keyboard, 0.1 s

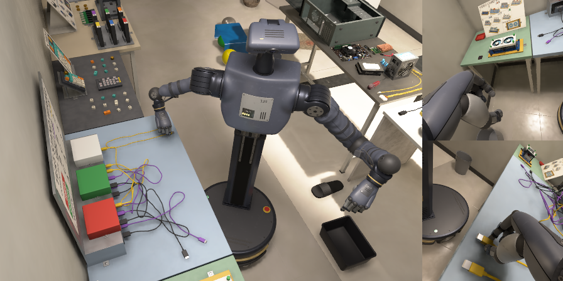R -159 1407 1331, 6 100 3, 37 0 -93, 0, tips 15 37 124, 16 59 126, 6 43 72, -10 40 63, -21 39 57. L 567 1132 729, -16 98 12, 61 0 79, 16, tips 15 -25 124, 15 -70 125, 6 -43 74, -10 -40 66, -21 -39 60. Base. Camera 1423, 4 74 67, 100 -5 0

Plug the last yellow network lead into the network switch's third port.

R> r4 middle 0 0 -1 ring 0 0 -1 little 0 0 -1
